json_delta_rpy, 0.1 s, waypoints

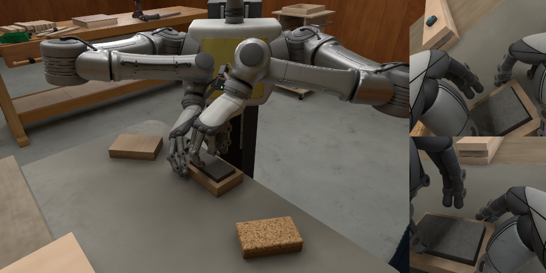R 501 -83 24, 43 43 -79, 71 -71 0, 100, tips 9 -7 134, 25 109 136, 7 109 135, -11 43 71. L 534 -52 70, 1 0 -100, -71 70 -1, 59, tips 13 -14 134, 26 -89 135, 7 -89 135, -11 -43 72. Camera 1089 -10 455, -85 -9 -52, -8 100 -3

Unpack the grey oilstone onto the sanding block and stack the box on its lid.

{"right": {"position": {"x": 0.6, "y": 0.2, "z": -0.2}, "rotation": {"roll": -0.3, "pitch": 0.2, "yaw": 0.8}, "grip": 0.77, "thumb": {"thumb_x": 1.8, "thumb_y": 11.1, "thumb_z": 0.2}, "index": {"index_x": -0.1, "index_y": -11.3, "index_z": 0.1}, "middle": {"middle_x": 0.0, "middle_y": -12.5, "middle_z": 0.0}, "ring": {"ring_x": 0.0, "ring_y": 0.1, "ring_z": -1.6}}, "left": {"position": {"x": -0.6, "y": 0.2, "z": -18.7}, "rotation": {"roll": 0.1, "pitch": 0.0, "yaw": 0.0}, "thumb": {"thumb_x": -0.2, "thumb_y": 0.3, "thumb_z": 0.0}, "index": {"index_x": 0.0, "index_y": -0.2, "index_z": 0.0}, "middle": {"middle_x": 0.0, "middle_y": -0.2, "middle_z": 0.0}, "ring": {"ring_x": 0.0, "ring_y": -0.7, "ring_z": -0.3}}}
